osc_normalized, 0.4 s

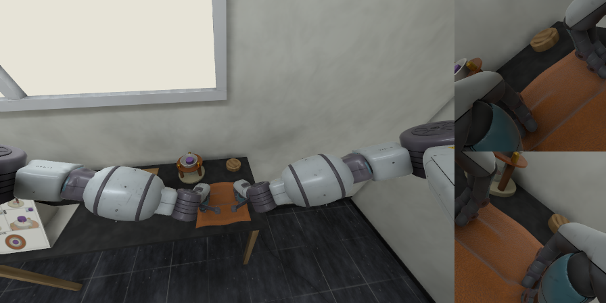R 541 -103 21, 2 1 -100, 98 20 3, 0, tips 22 52 151, 29 72 154, 5 70 153. L 534 66 26, 3 1 -100, -99 13 -3, 30, tips 22 -33 153, 30 -83 155, 6 -83 155. Base. Head -5 42. Camera 158 -7 693, 74 -6 -67, -9 -100 0

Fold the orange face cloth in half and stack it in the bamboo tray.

[0.000, 0.000, 0.000, 0.000, 0.000, 0.000, 1.00, 0.000, 0.000, 0.000, 0.000, 0.000, 0.000, 0.000, 0.000, 0.000, 0.000, 0.001, 0.057, 0.000, 0.000, 0.000, 0.27, 0.000, 0.016, -0.001, 0.000, -0.023, -0.001, 0.000, -0.019, -0.003, 0.000, 0.000, 0.000, 0.000, 0.000]
